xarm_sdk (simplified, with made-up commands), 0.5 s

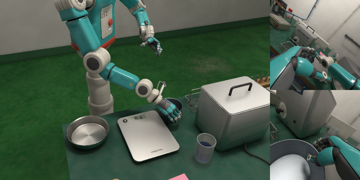R 435 -122 43, 37 34 -86, 87 -46 19, 19, tips 10 17 82, 14 46 82, 3 46 82, -8 47 80, -19 47 72. L 257 35 220, -3 -100 -4, -99 2 14, 63, tips 10 8 81, 14 -69 82, 3 -70 83, -8 -70 80, -19 -69 68. Camera 579 -795 641, -35 74 -58, 91 42 0
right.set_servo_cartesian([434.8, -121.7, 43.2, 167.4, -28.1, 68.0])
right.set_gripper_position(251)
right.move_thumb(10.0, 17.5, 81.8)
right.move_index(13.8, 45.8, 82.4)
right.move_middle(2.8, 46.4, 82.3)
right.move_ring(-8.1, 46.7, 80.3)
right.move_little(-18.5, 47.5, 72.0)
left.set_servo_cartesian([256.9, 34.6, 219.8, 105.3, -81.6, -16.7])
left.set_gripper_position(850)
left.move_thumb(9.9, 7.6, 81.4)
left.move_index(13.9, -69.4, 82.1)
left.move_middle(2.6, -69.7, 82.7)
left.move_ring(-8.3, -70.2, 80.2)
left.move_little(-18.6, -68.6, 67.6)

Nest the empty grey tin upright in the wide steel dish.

right.set_servo_cartesian([434.6, -120.8, 39.7, 167.4, -28.1, 68.0])
right.set_gripper_position(151)
right.move_thumb(9.7, 20.8, 81.4)
right.move_index(13.8, 41.0, 82.3)
right.move_middle(2.3, 42.7, 82.3)
right.move_ring(-8.1, 41.4, 80.3)
right.move_little(-18.5, 42.3, 72.0)
left.set_servo_cartesian([256.7, 34.5, 219.7, 105.8, -81.6, -17.1])
